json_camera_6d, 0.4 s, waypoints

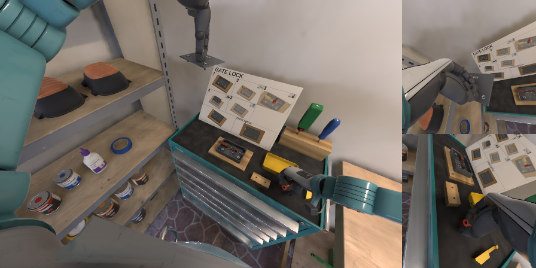R 320 203 530, 1 69 72, -21 -71 67, 14, tips 15 26 125, 16 67 126, 6 43 68. L 0 -211 363, 0 68 73, -8 73 -68, 18, tips 14 -29 124, 24 -62 125, 6 -61 125. Base. Camera 542, 0 -69 -73
{"right": {"position": [0.320, 0.203, 0.530], "rotation": [-0.977, 0.159, -0.144, -0.215, -0.706, 0.674], "gripper": 0.014, "thumb": [0.015, 0.026, 0.125], "index": [0.016, 0.067, 0.126], "middle": [0.006, 0.043, 0.068]}, "left": {"position": [0.000, -0.211, 0.363], "rotation": [0.997, 0.058, -0.056, -0.081, 0.726, -0.683], "gripper": 0.018, "thumb": [0.014, -0.029, 0.124], "index": [0.024, -0.062, 0.125], "middle": [0.006, -0.061, 0.125]}, "base": [0.000, 0.000, 0.000]}

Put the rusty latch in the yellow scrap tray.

{"right": {"position": [0.316, 0.178, 0.509], "rotation": [-0.980, 0.148, -0.131, -0.197, -0.715, 0.670], "gripper": 0.011, "thumb": [0.015, 0.030, 0.125], "index": [0.016, 0.063, 0.126], "middle": [0.006, 0.044, 0.074]}, "left": {"position": [0.000, -0.212, 0.362], "rotation": [0.997, 0.058, -0.056, -0.081, 0.727, -0.682], "gripper": 0.003, "thumb": [0.015, -0.044, 0.119], "index": [0.022, -0.055, 0.123], "middle": [0.006, -0.052, 0.121]}, "base": [0.000, 0.000, 0.000]}
